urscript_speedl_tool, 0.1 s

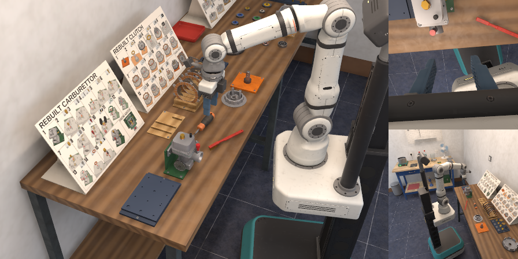R 57 992 1252, -2 100 -1, 42 1 91, 50. Base. Camera 2119, 0 66 75, 100 0 0

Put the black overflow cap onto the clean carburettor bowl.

speedl(in_tool([-0.005, 0.007, 0.002, 0.00, 0.00, 0.00]), a=5)
rq_move(139)
set_base([0.000, 0.000, 0.00])
